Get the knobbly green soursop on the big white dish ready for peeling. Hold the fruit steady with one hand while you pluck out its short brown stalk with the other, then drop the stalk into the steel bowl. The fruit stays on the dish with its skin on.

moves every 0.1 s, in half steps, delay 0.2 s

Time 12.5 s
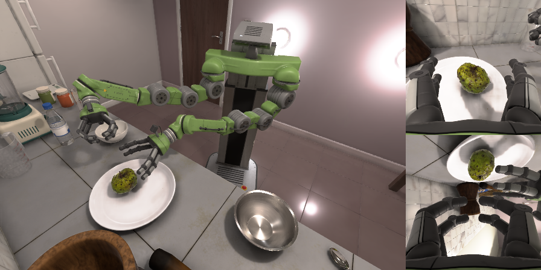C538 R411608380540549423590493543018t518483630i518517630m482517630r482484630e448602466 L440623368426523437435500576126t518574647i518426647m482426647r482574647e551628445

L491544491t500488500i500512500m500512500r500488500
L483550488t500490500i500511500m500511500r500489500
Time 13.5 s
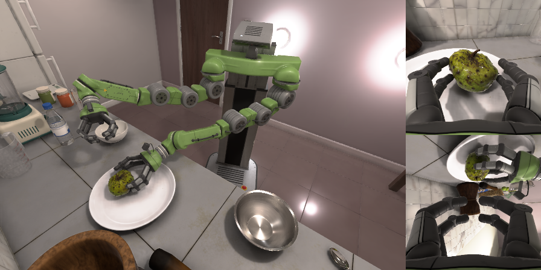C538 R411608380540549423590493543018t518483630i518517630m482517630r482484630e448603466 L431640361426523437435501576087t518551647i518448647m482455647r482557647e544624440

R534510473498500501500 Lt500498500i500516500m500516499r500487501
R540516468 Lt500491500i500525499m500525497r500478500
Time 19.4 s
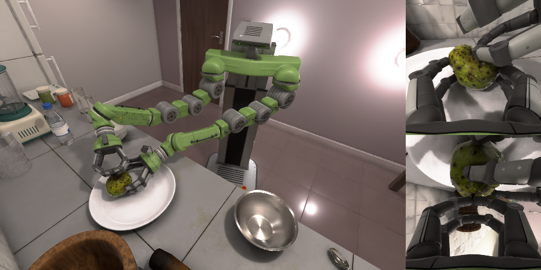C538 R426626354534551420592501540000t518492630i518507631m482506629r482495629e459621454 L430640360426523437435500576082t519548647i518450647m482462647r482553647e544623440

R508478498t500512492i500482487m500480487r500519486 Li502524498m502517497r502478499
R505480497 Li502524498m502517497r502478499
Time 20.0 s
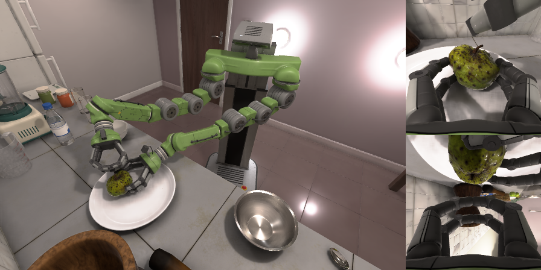C538 R427618353533550420592502540000t518494629i518504629m482505629r482495630e459615452 L431641360426524437435500576082t519548647i518450647m482462647r482553647e543624440

Rt500508495i500487491m500486491r500515490 Li502524499m502517497r502478500
Rt500505497i500490494m500489493r500511493 Lt499488500i502524499m502517497r502478500
R504498503t500501498i500496496m500495495r500505495 Li502524499m502517497r502478500
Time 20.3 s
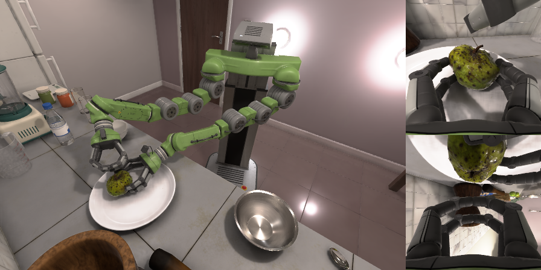C538 R428618353533550420592502540000t518494629i518504629m482505630r482495630e459615452 L430641360426524437435500576082t518548647i518450647m482462647r482553647e543624440

Rt500493500i500506500m500506499r500495499 Li502524499m502517497r502478500
Rt500488502i500514502m500513501r500487501 Li502524498m502517497r502478499
Rt500489502i500514502m500513502r500487501 Li502523498m502517497r502478499
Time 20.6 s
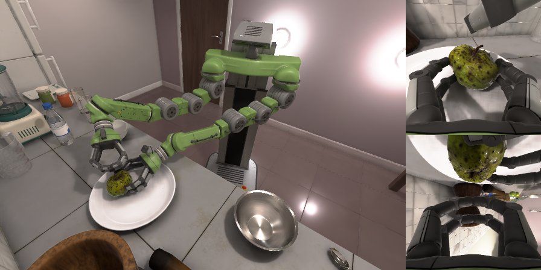C538 R428618353533550420592502540000t518492629i518505628m482506629r482494629e459615452 L430641360426524437435500576082t518548647i518450647m482462647r482553647e543623440

Ri500509502m500509502r500491502 Li502523498m502517497r502478499
Rt500498500m500503501 Li502523498m502517497r502478499
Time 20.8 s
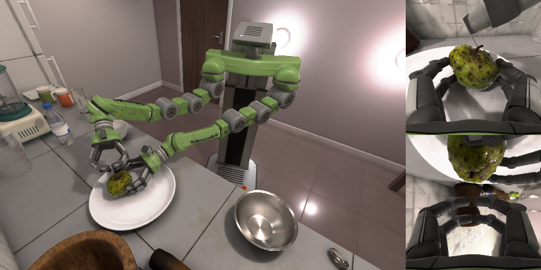C538 R428618353533550420592502540016t518483631i518515630m482515630r482485630e459615452 L430641360426524437435500576082t518548647i518450647m482462647r482553647e543623440

Li502523498m502517497r502478499
R504500503t500501500 Li502523498m502517497r502478499
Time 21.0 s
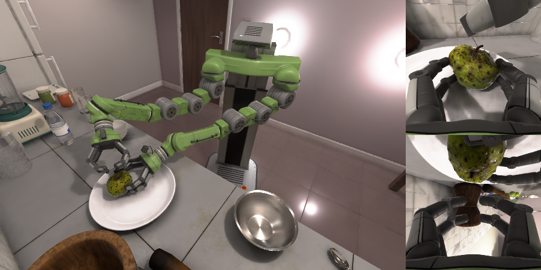C538 R428619353533550420592502540021t518481631i518518631m482518631r482482631e459615452 L430641360426524437435500576082t518548647i518450647m482462647r482553647e543624440

R501506506500504500500i500499500m500499500r500501500 Li502523498m502517497r502478499
R497514508500506500500t500501500 Li502523498m502517497r502478499
R496520511500510500500t500501500 Li502523498m502517497r502478499
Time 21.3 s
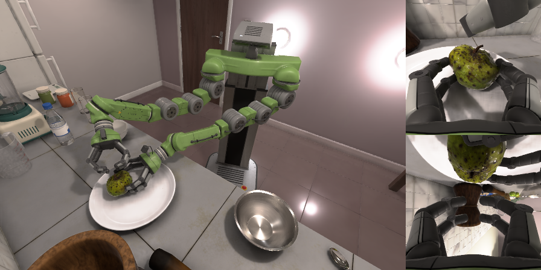C538 R427619353533550420592502539020t518482631i518518631m482518631r482482631e459617453 L430641360426524437435500576082t518548647i518450647m482462647r482553647e543624440

R498526510499512498500t500501500i500499500m500499500r500501500 Li502523498m502517497r502478499
R500530509499512498500 Li502523498m502517497r502478499
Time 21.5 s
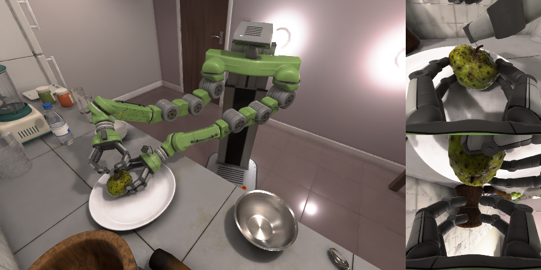C538 R427621354530550419593502536019t518482631i518517631m482517631r482483631e460620453 L430641360426524437435500576082t518548647i518450647m482462647r482553647e543623440

R499528507500510500500 Li502523498m502517497r502478499
R500520504500508500500 Li502523498m502517497r502478499
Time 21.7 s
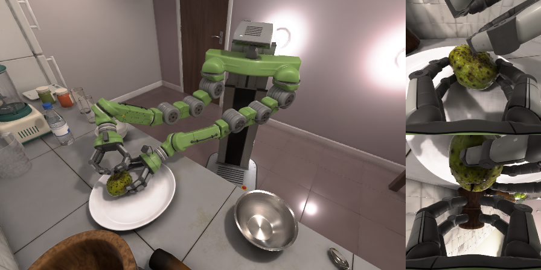C538 R426625355527550418595501532018t518483631i518517631m482517631r482483631e461626454 L430641360426524437435500576082t518548647i518450647m482462647r482553647e543624440

R504512503 Li502523498m502517497r502478499
R503504501498502501500 Li502523498m502517497r502478499
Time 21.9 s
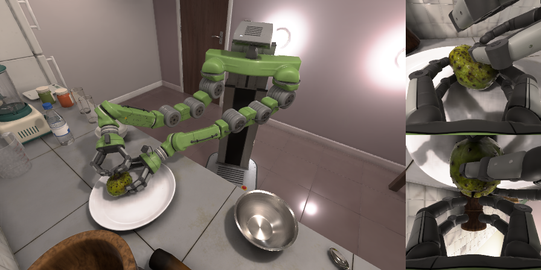C538 R426627355524550417596501529018t518483631i518517631m482517631r482483631e462629455 L430641360426524437435500576082t518548647i518450647m482462647r482553647e543623440

R503500501 Li502523498m502517497r502478499
Li502523498m502517497r502478499
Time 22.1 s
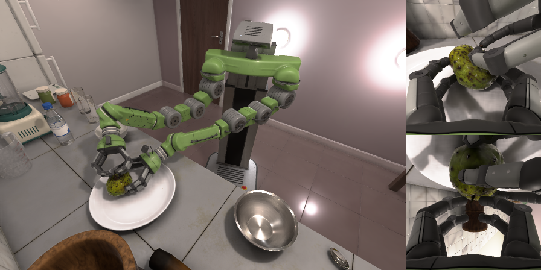C538 R426628355523550416596501528018t518483631i518517631m482517631r482483631e462630455 L430641360426524437435500576082t518548647i518450647m482462647r482553647e543623440

Li502523498m502517497r502478499
Rt500502500i500497500m500497500r500503500 Li502523498m502517497r502478499
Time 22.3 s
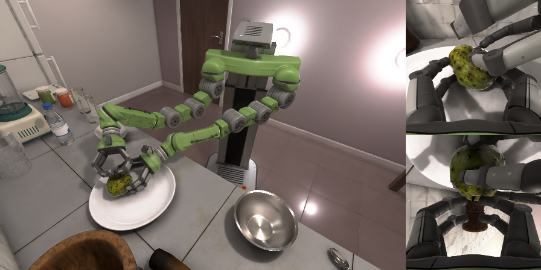C538 R426628355523550416596502528018t518483631i518516631m482517631r482483631e462630455 L430641360426524437435500576082t518548647i518450647m482462647r482553647e543624440

Rt500505500i500495500m500495500r500505500 Li502523498m502517497r502478499
R501498502i500495500m500495500r500505500 Li502523498m502517497r502478499
Rt500504500i500495500m500495500r500505500 Li502523498m502517497r502478499
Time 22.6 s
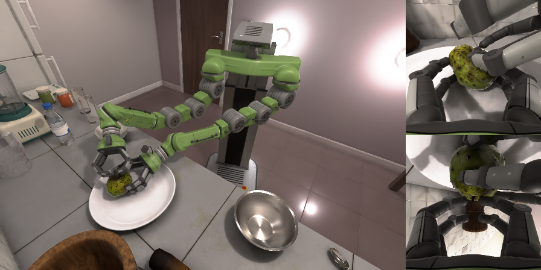C538 R426628355523550416596502528014t518485631i518514631m482515631r482485631e462630455 L430641360426524437435500576082t518548647i518450647m482462647r482553647e543623440

Rt500503500i500495500m500495500r500505500 Li502523498m502517497r502478499
R503498501t500503500i500495500m500495500r500505500 Li502523498m502517497r502478499
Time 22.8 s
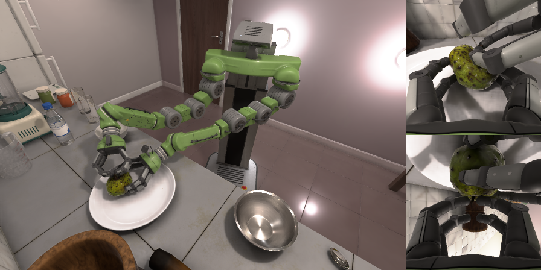C538 R426628355523550416596502528008t518488631i518512631m482512631r482488631e462630455 L430641360426524437435500576082t518548647i518450647m482462647r482553647e543623440

Rt500504500i500495500m500495500r500505500 Li502523498m502517497r502478499
Rt500504500i500495500m500495500r500505500 Li502523498m502517497r502478499
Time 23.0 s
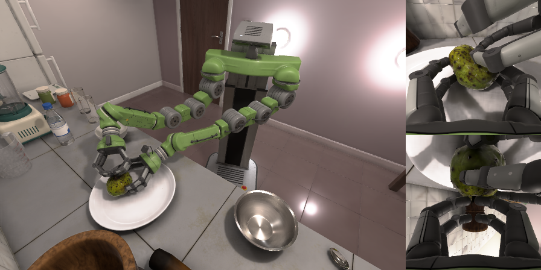C538 R426628355523550416596502528003t518490631i518509631m482509631r482491631e462630455 L430641360426524437435500576082t518548647i518450647m482462647r482553647e543623440

Rt500502498i500495497m500496497r500504497 Li502523498m502517497r502478499
Rt500506494i500487491m500489492r500511492 Li502523498m502517497r502478499
